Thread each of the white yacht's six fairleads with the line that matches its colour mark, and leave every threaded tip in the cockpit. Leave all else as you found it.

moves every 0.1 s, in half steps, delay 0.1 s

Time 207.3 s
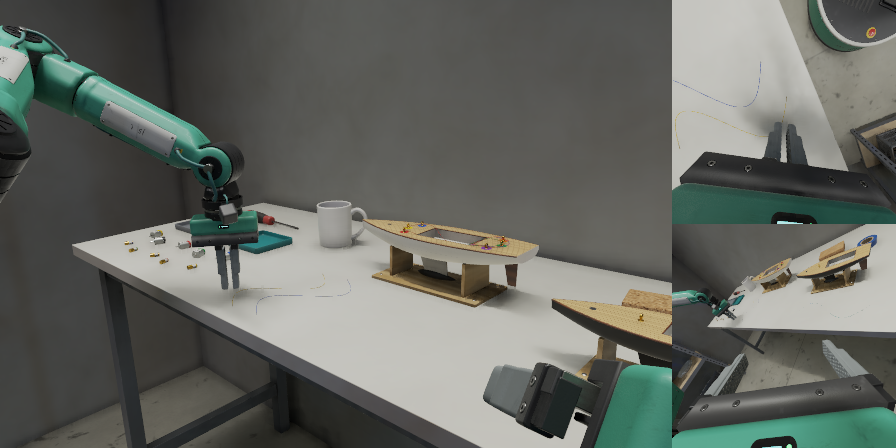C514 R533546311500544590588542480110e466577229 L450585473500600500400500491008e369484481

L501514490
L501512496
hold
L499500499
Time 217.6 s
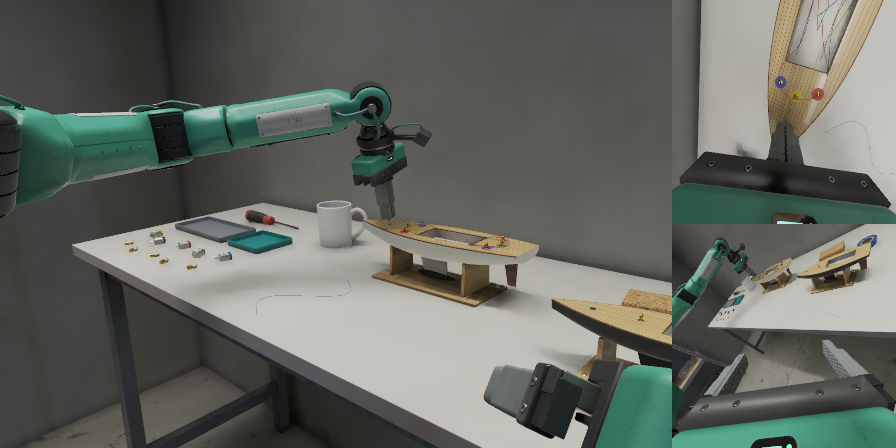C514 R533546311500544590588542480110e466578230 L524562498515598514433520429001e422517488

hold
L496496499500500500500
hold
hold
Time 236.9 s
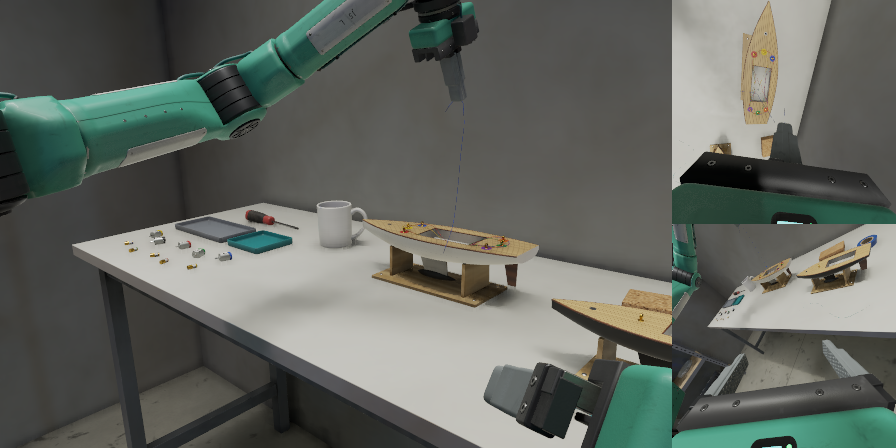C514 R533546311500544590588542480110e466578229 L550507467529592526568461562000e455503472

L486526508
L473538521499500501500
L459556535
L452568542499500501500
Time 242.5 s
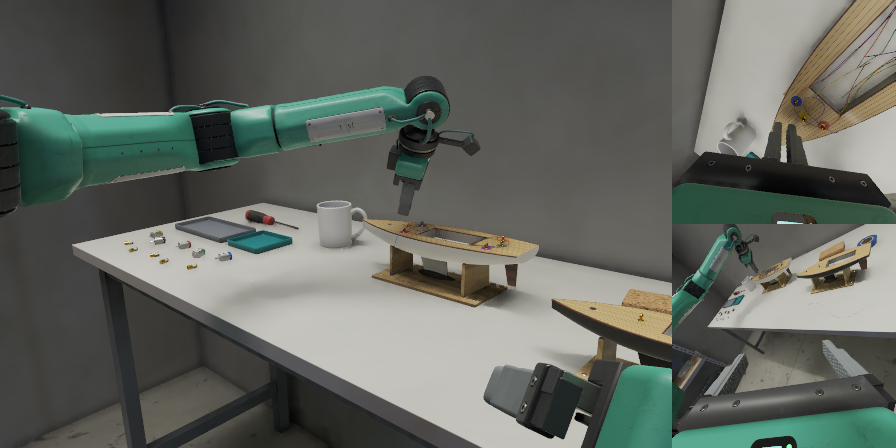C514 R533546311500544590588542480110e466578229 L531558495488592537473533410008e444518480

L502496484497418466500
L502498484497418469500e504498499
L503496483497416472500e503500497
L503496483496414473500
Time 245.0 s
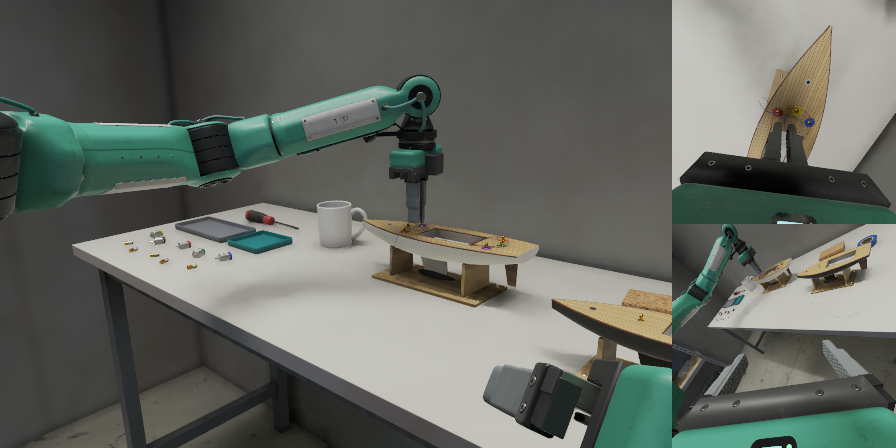C514 R533546311500544590588542480110e466578229 L535561482498600501563500578008e443525479

L496512499
L497508497
L499504499
hold
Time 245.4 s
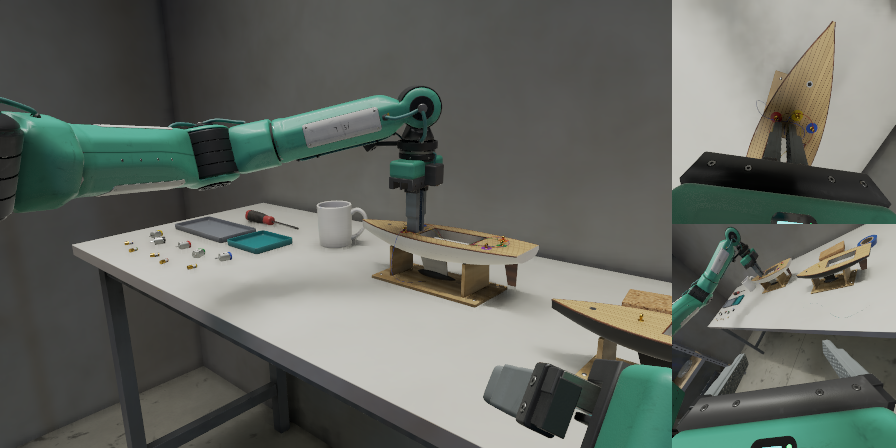C514 R533546311500544590588542480110e466578229 L534565483498600502563500577008e443525480

hold
L499498499
L497496500
L496494501
hold
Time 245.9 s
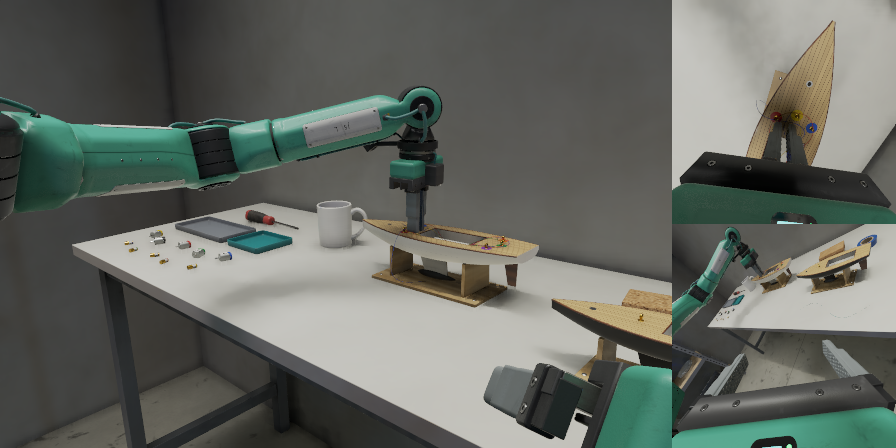C514 R533546311500544590588542480110e466578229 L534565483497600502563500577008e443525479

L497498500
L497500500
L497500497
L497498497
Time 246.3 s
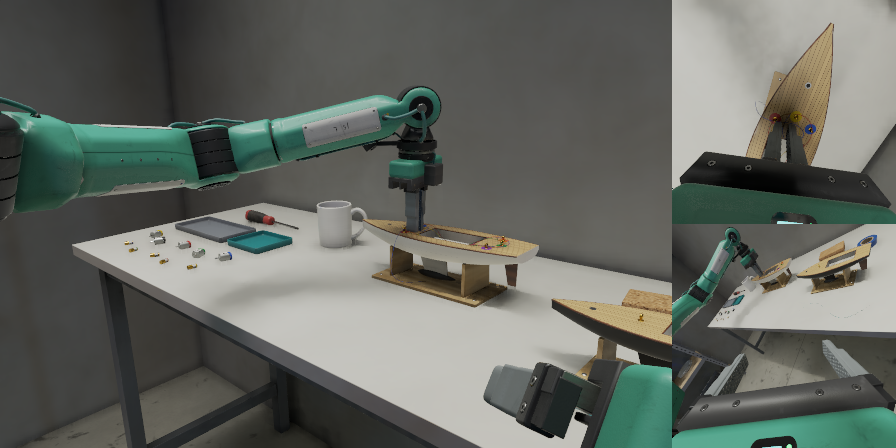C514 R533546311500544590588542480110e466578229 L534565483498600502563500577008e443525480

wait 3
L500496497
L501496496
L501498493
hold
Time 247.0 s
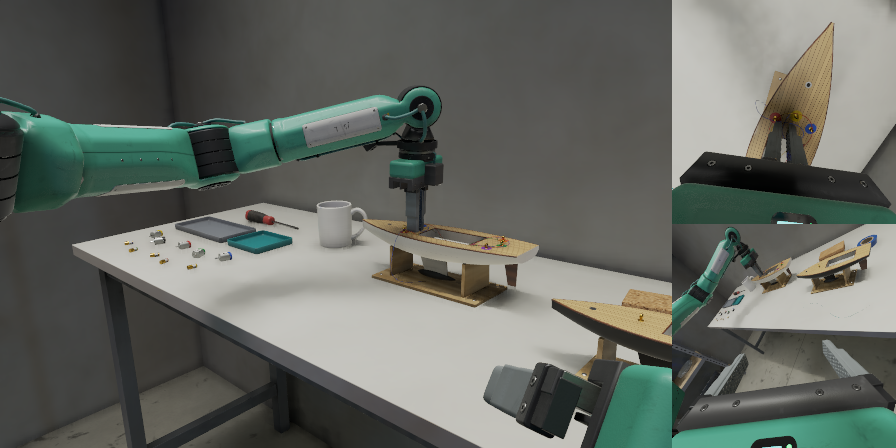C514 R533546311500544590588542480110e466578229 L534565483497600502563500577008e443525479

hold
L499498499500500500497
hold
hold
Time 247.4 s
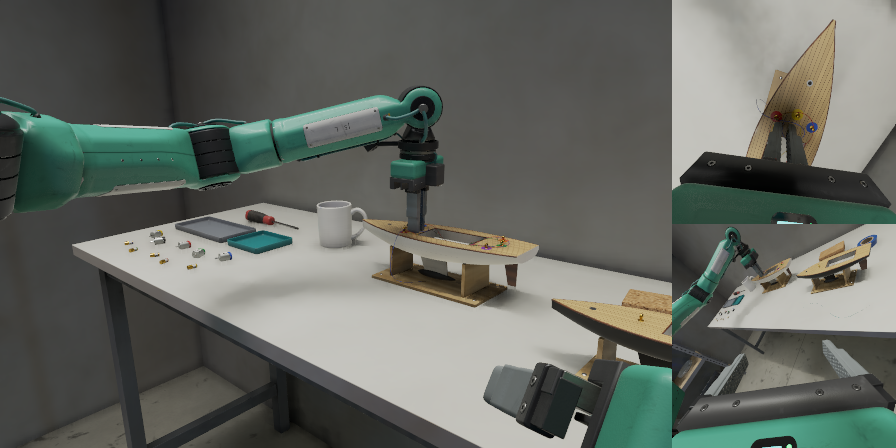C514 R533546311500544590588542480110e466578229 L535565483497600502563500577007e443526479

hold
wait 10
L497484497
L497470497
L496456496
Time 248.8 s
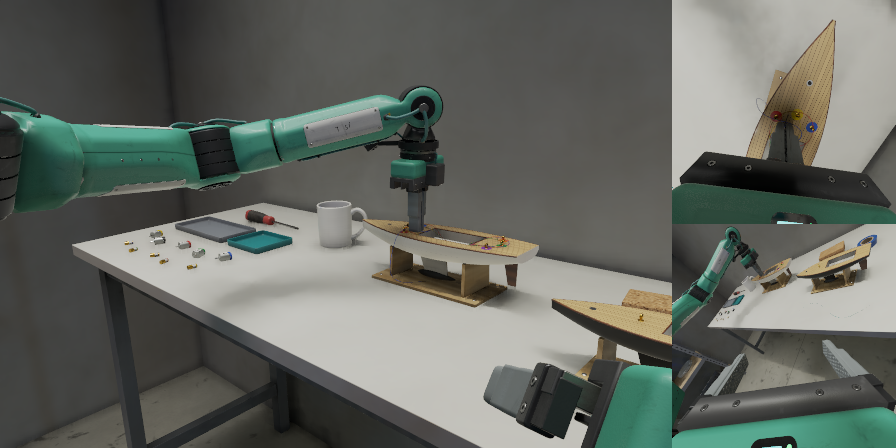C514 R533546311500544590588542480110e466578229 L535564483497600502563500577001e443525479

L492450494
L487442490
L483436486501500499500
L479428484506500494500
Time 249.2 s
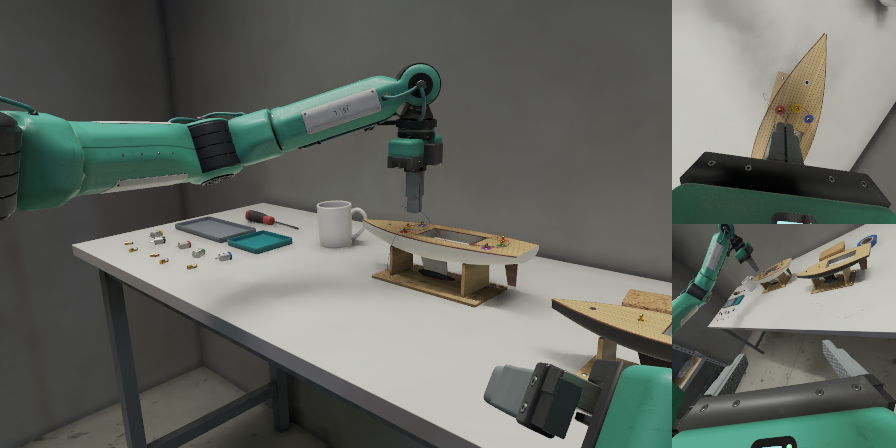C514 R533546311500544590588542480110e466578229 L534554482497600502563500577001e444523479

L476424484509500492500e486476508
L475422483513500487500e480472511
L476422481514500486500e483478508
L478420483514502486500
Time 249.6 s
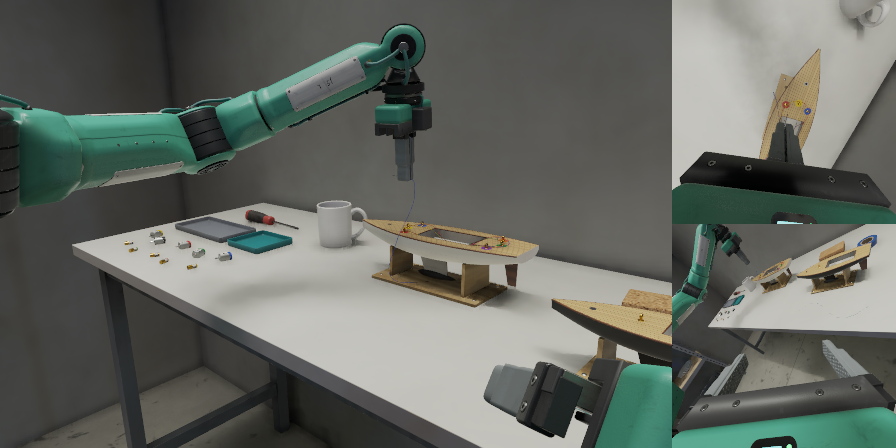C514 R533546311500544590588542480110e466578229 L529538479504600508563491577001e439518482

L483418483513502485500
L490416482514502486500
L496414482513504487500e514474492
L507414482513506487500e517460492
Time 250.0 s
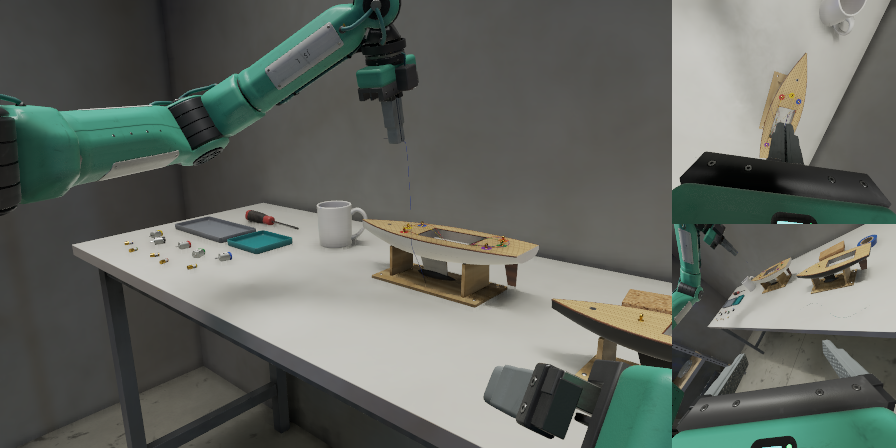C514 R533546311500544590588542480110e466577229 L526521475515597519562476575001e438514483

L516416482511506489500e524454487
L527422482511508492500e533456482
L534436483510508493500e536466479
L543460483506508494500
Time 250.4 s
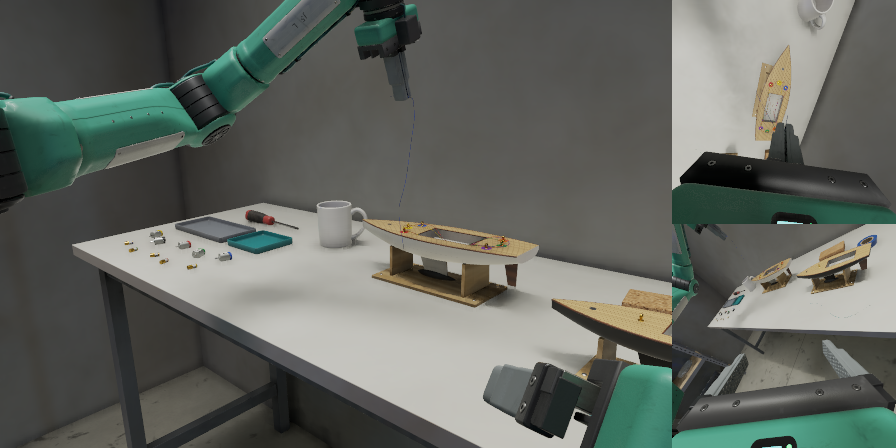C514 R533546311500544590588542480110e465577229 L529503472524594526563465569001e442505480

L547486485503506497500
L548500486501506499500
L547504488501506499500
L540504489501506499500
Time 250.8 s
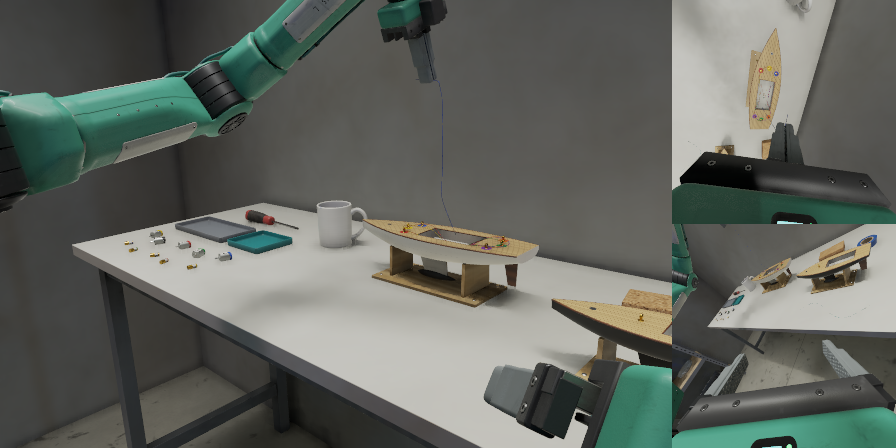C514 R533546311500544590588542480110e465577229 L540499469527592527566461565001e450501476

L533504490
L526504492
L518502493
L510502496
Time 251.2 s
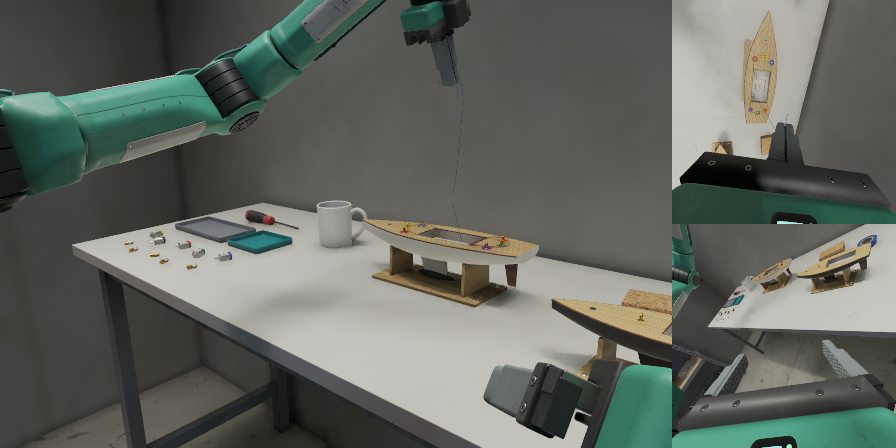C514 R533546311500544590588542480110e465577229 L548500467528592527568461563001e455501472

L504502496
L501512496
L500522497
L499524499
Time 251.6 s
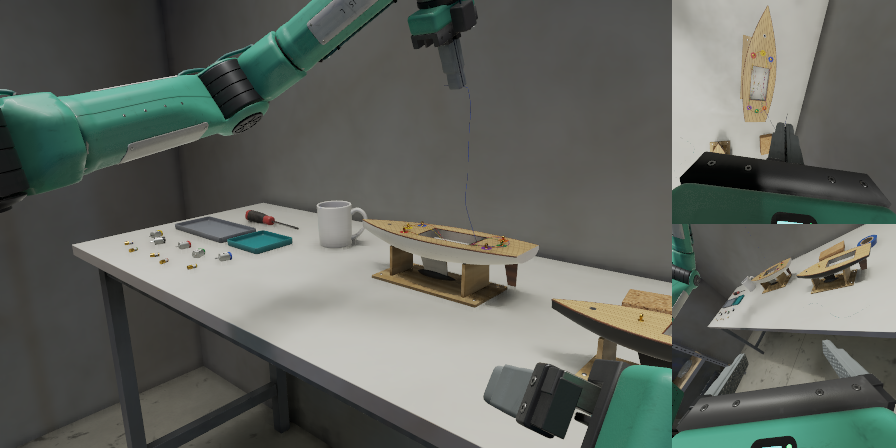C514 R533546311500544590588542480110e465577229 L550502467528592527567461563001e456501471

L496520499
L496510499
hold
L497496497500502500500
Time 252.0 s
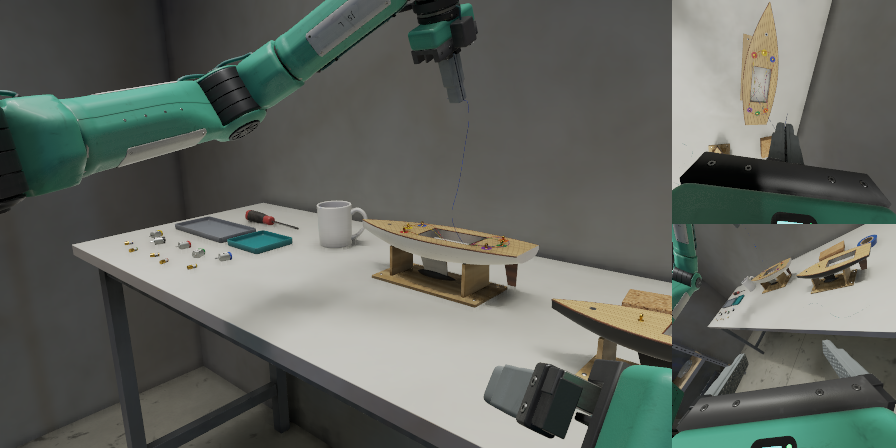C514 R533546311500544590588542480110e465577229 L550507467529592527567461563001e455504473

hold
hold
hold
hold
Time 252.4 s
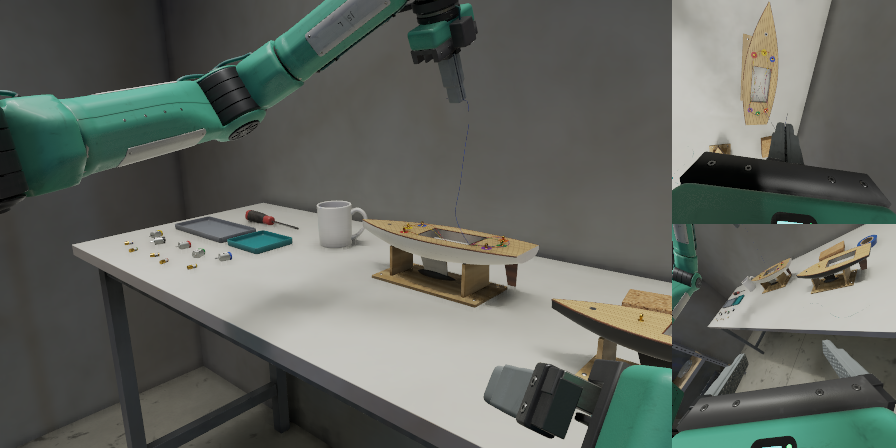C514 R533546311500544590588542480110e465577229 L550507467529592527568461562001e455504473

hold
hold
hold
hold
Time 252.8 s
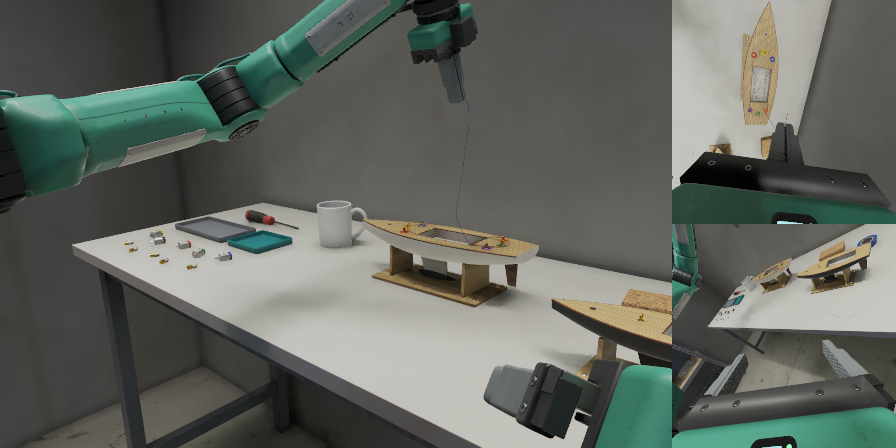C514 R533546311500544590588542480110e465577229 L550507467529592527568461562001e455504473

hold
hold
hold
hold
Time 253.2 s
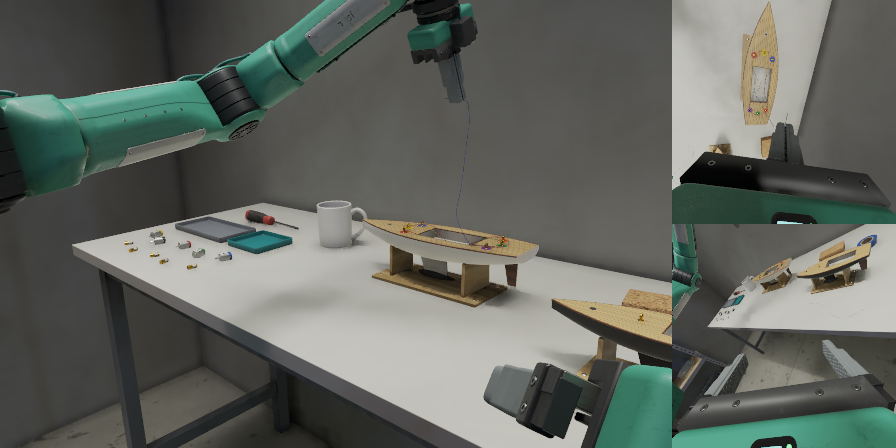C514 R533546311500544590588542480110e465577229 L550507467529592527568461562001e455504473

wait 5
L486518508
L473540521
L459562538499500501500
L450574543497500503500
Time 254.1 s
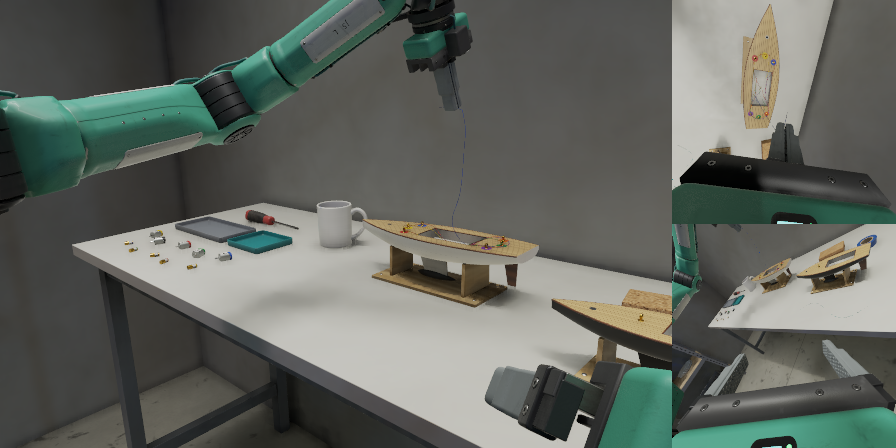C514 R533546311500544590588542480110e465577229 L547511469529592527568461562001e451506475

L447582546
L446582548499500501500
L446582548497500503500
L447582546
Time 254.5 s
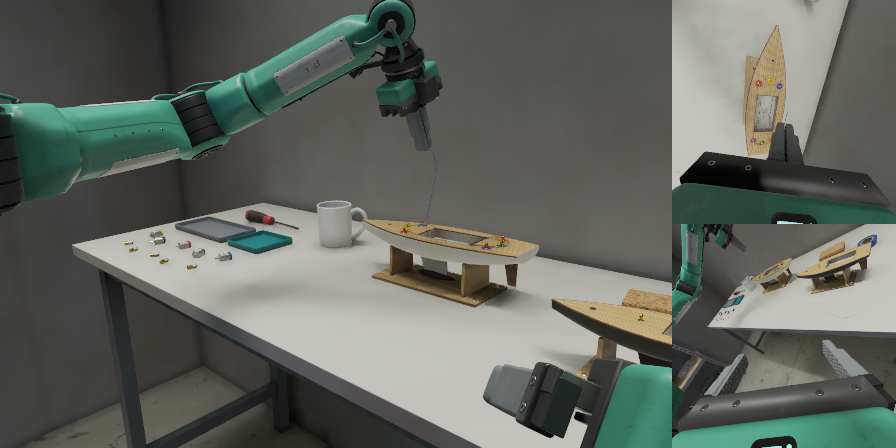C514 R533546311500544590588542480110e465577229 L537529479527593526568463563001e436513483

L452580542496500504500
L456580538494500506500
L462580535491500508500
L466576531490502510500
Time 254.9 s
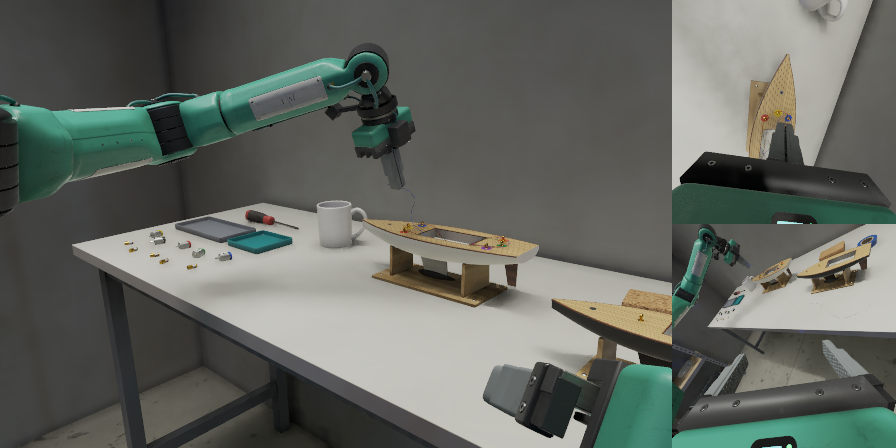C514 R533546311500544590588542480110e465577229 L527547489524594523570467564001e422515488

L473558527494514511500
L479540524501532513500
L491518520510560513500
L498504516515586516500
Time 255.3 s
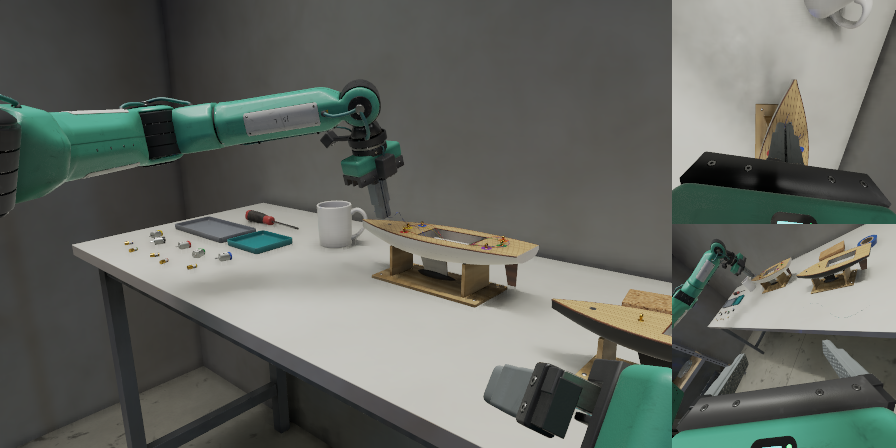C514 R533546311500544590588542480110e465577229 L521561496518597517579475556001e417516489

L504496516518596516500
L508496514518600516500
L511496514518600516500
L513496513520598517500e520498497
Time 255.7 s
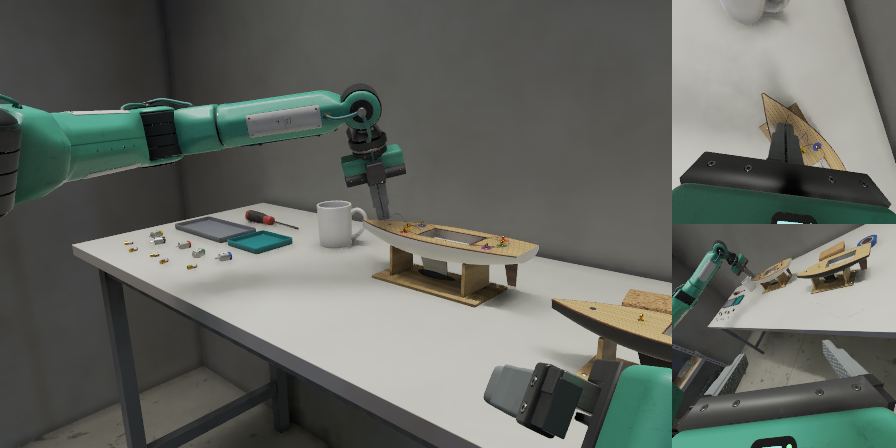C514 R533546311500544590588542480110e465577229 L522562500518597516598483491001e418516488

L514496511520598517500
L516494507518600516500
L516496504518598516500
L516496502518600516500
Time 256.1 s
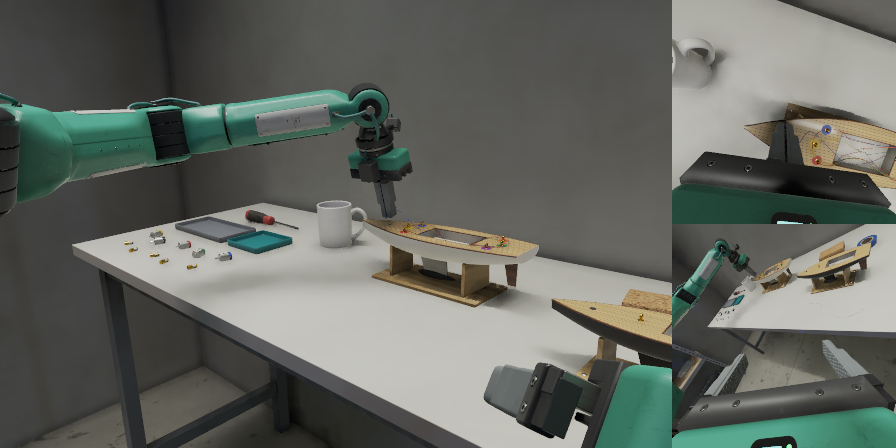C514 R533546311500544590588542479110e465577229 L526562502518597516567500426001e421516488

L514494500518600516500
L513496496517600517500
L509496492515598519500e521496496
L504498490515598519500
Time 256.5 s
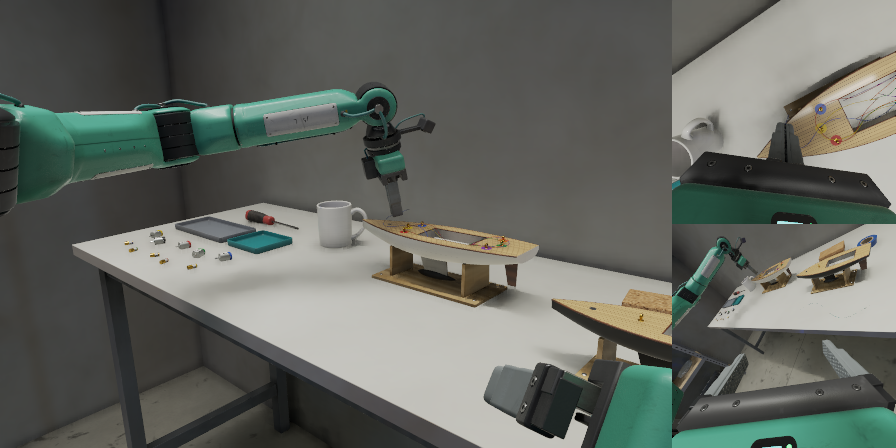C514 R533546311500544590588542479110e465577229 L529561503518597515499516401001e425517487

L504496490514590517500
L506500489510578516500
L510502485506552511500
L513504485503526506500
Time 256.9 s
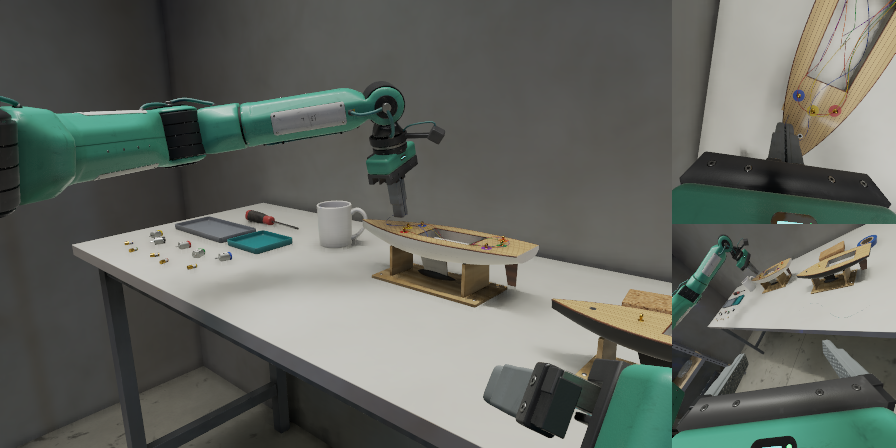C514 R533546311500544590588542480110e466578229 L531562501515598514437520425001e429517486

L509502489
hold
hold
hold
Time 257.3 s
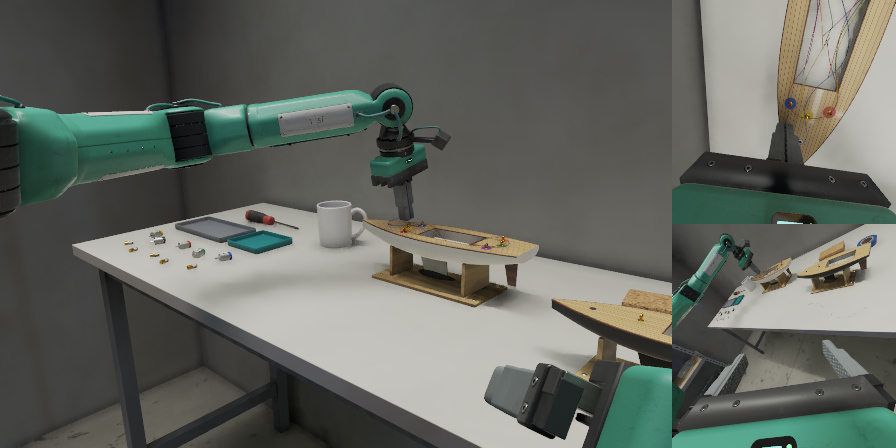C514 R533546311500544590588542480110e466578229 L533563499514598513428519434001e431517485

hold
L503500497503502509500
L506504494503504517500
L510504493503506520500
L509502494503504517500
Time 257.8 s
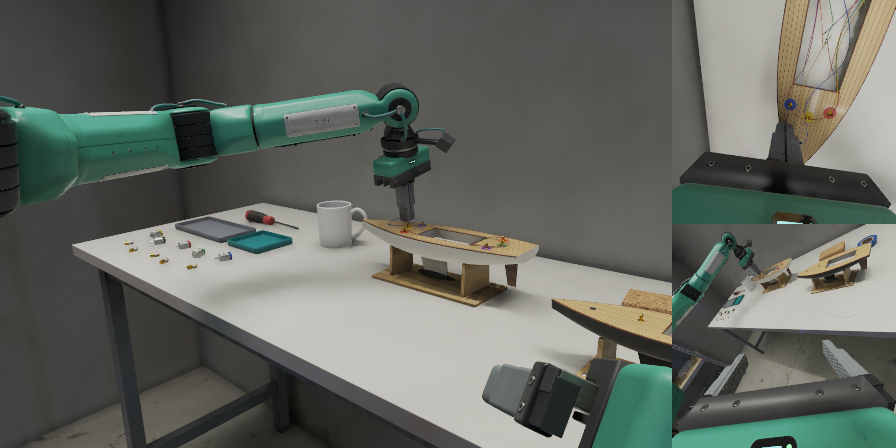C514 R533546311500544590588542479110e466578229 L534563498508599514426516435001e435517484

L503500494503502511500
L497498497
hold
hold
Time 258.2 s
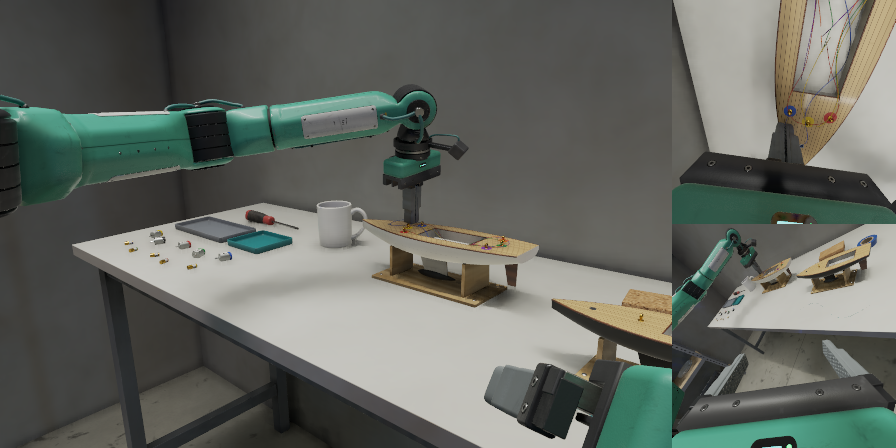C514 R533546311500544590588542480110e466578229 L535564498500599516423510437001e441517481

L500496494
L501496493
L501496493
L500498494
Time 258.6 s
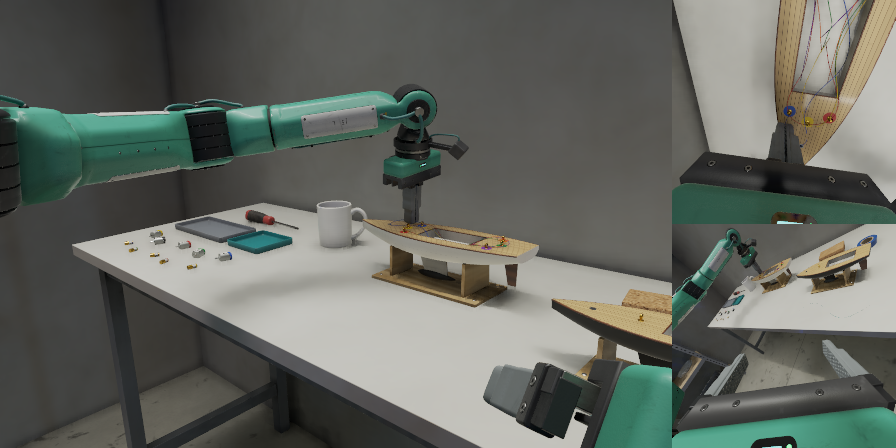C514 R533546311500544590588542480110e466578229 L535564497500599516423510437001e441517481

L501498493
L501496493
L503496492
L503496489
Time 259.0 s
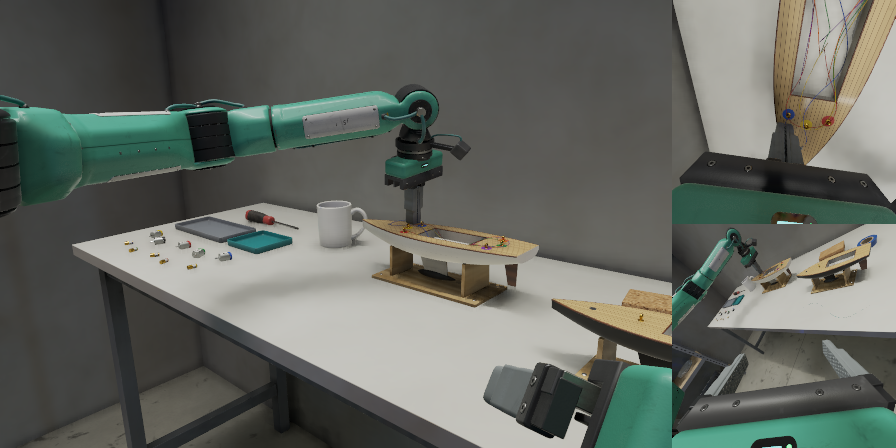C514 R533546311500544590588542480110e466578229 L536564496500599516423510437001e442517481

L503496489
L504496490
hold
hold
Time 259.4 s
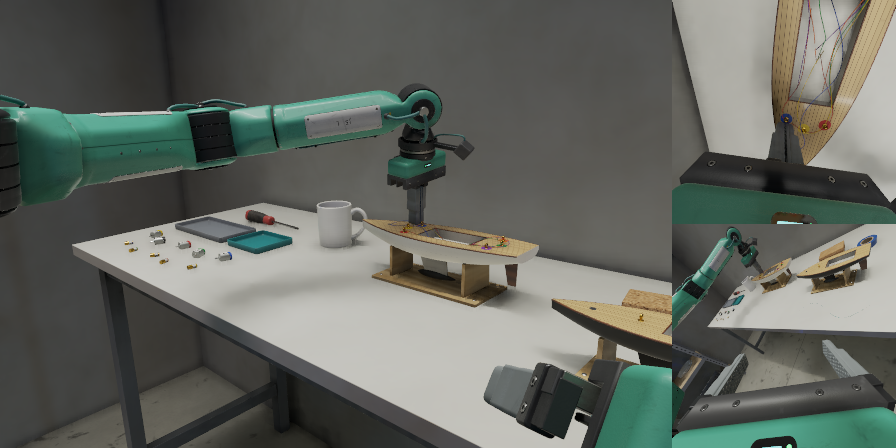C514 R533546311500544590588542480110e466578229 L537564495500599516423510437001e443518480

hold
hold
L497498497501500499508
hold
L499496499500500500500
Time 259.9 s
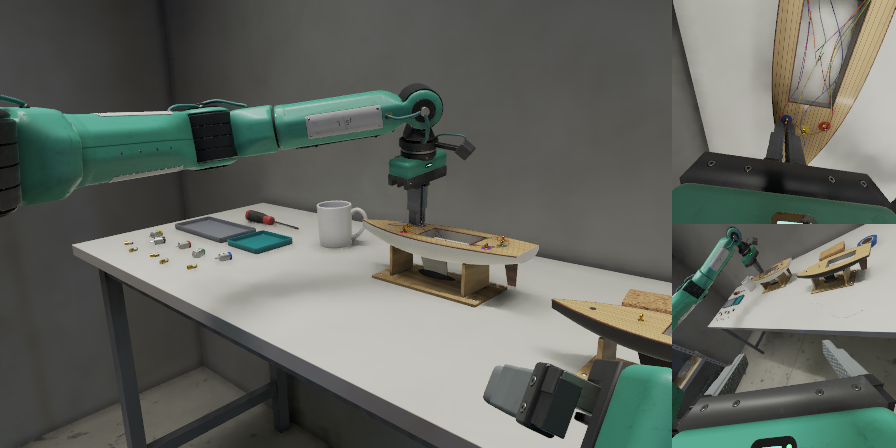C514 R533546311500544590588542480110e466578229 L537564494500599516423510437008e443518480

L501484496
L501476493
L500480494
hold
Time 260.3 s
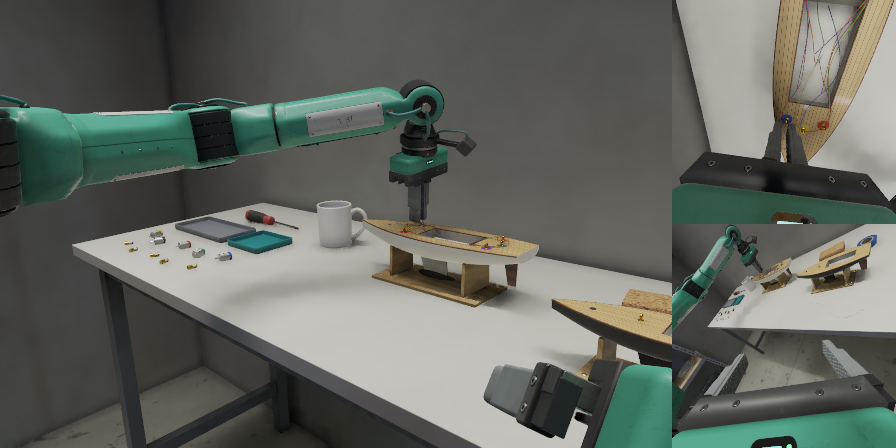C514 R533546311500544590588542480110e466578229 L538562494500599516423510437008e443517480

hold
hold
hold
hold
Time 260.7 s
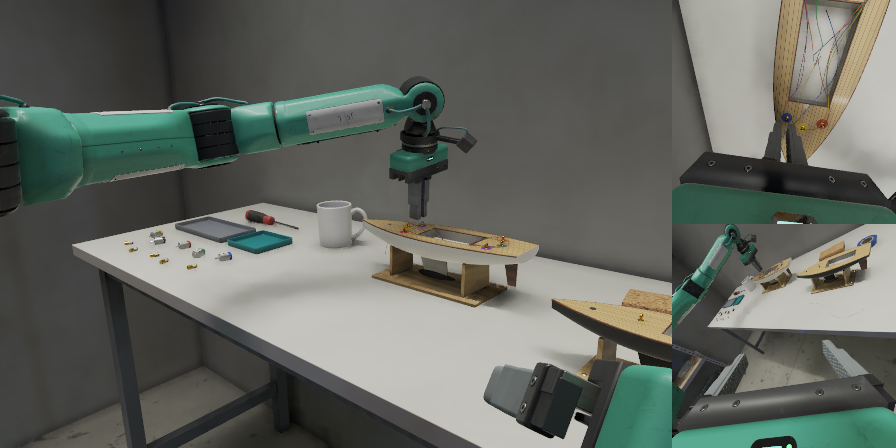C514 R533546311500544590588542480110e466578229 L538561494500599516423510437008e444517480

hold
hold
hold
hold
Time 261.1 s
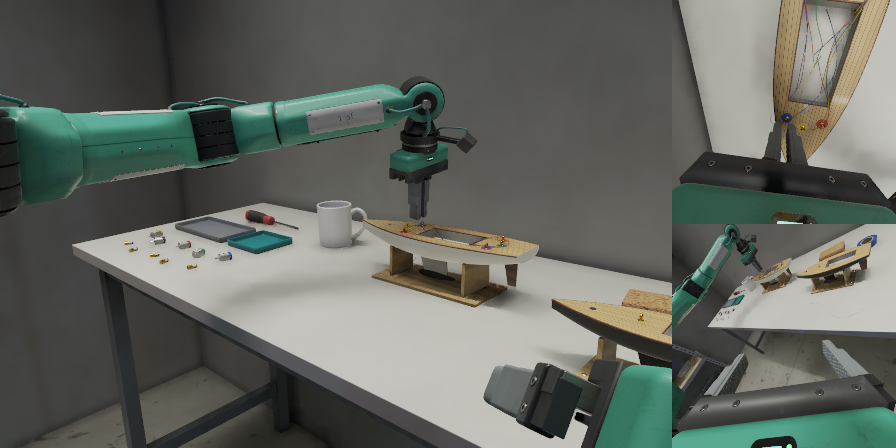C514 R533546311500544590588542480110e466578229 L538561494500599516423510437008e444517480

hold
hold
hold
hold
